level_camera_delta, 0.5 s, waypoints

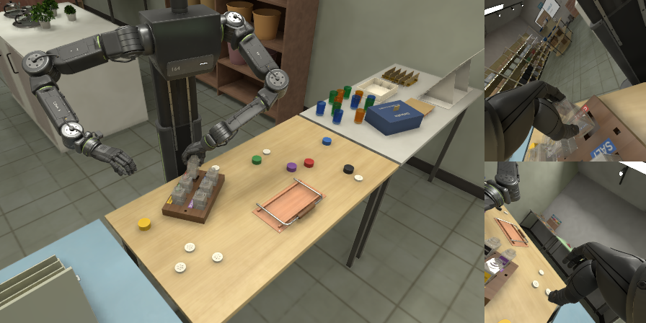R -368 718 861, 47 87 -18, 81 -50 -30, 55, tips 13 6 105, 18 73 106, 3 73 105, -10 73 102, -23 75 92. L -180 858 1091, -15 99 -9, 95 12 -30, 38, tips 12 -14 104, 18 -65 105, 3 -65 105, -10 -64 102, -23 -61 91. Base. Camera 970, 1 61 79, 100 -2 0

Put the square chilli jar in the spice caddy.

R500500500500500500501t500500500i500500500m500500500r500500500l500500500 L502515502500500500485t501473493i499514497m500507498r500503500l500500500 B500500500
